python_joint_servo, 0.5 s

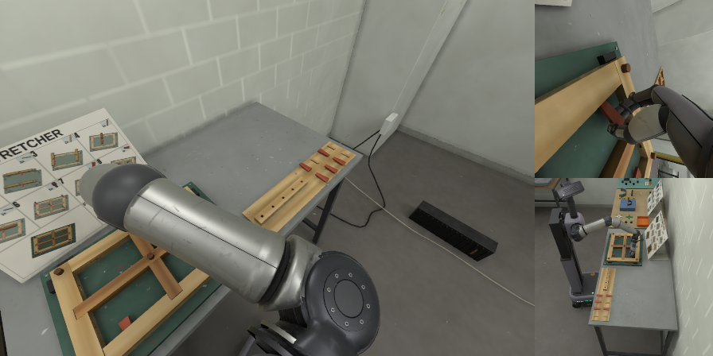R joints 110 -11 -9 59 -19 -78 102, 528 -198 32, -35 6 -93, -11 -99 -2, 16, tips 13 25 104, 20 53 105, 6 54 105, -8 36 47. Torso joints 775. Base. Head -56 48. Camera 95 -67 589, 37 -55 -74, -83 -56 0
arm.servo_j([1.927, -0.198, -0.160, 1.030, -0.337, -1.362, 1.782])
arm.gripper.move(0.016)
arm.move_thumb(0.013, 0.025, 0.104)
arm.move_index(0.020, 0.053, 0.105)
arm.move_middle(0.006, 0.054, 0.105)
arm.move_ring(-0.008, 0.036, 0.047)
torso.move(0.775)
base.move(0.000, 0.000, 0.000)
head.move(-0.981, 0.839)

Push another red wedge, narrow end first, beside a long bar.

arm.servo_j([1.996, -0.232, -0.170, 1.154, -0.337, -1.231, 1.859])
arm.gripper.move(0.001)
arm.move_thumb(0.013, 0.033, 0.102)
arm.move_index(0.019, 0.050, 0.104)
arm.move_middle(0.005, 0.050, 0.104)
